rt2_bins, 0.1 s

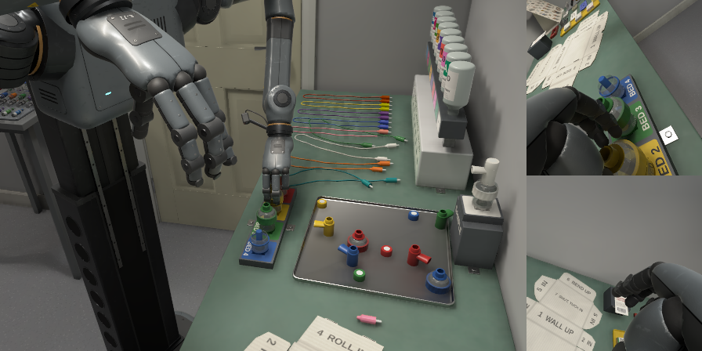R 516 -254 506, 0 0 -100, 100 0 0, 96, tips 17 -13 122, 29 106 124, 6 107 125, -18 107 121. L 270 229 79, 1 1 -100, -54 84 0, 53, tips 17 -12 124, 27 -81 125, 6 -81 125, -13 -40 66. Base. Camera 851 -529 729, -53 66 -53, 79 61 -4

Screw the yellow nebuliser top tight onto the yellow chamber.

0 128 128 128 128 128 128 0 128 128 128 128 128 128 128 128 128 128 128 128 128 128 129 129 128 166 115 127 127 128 128 128 128 128 128 128 128 128 128 128 128 128
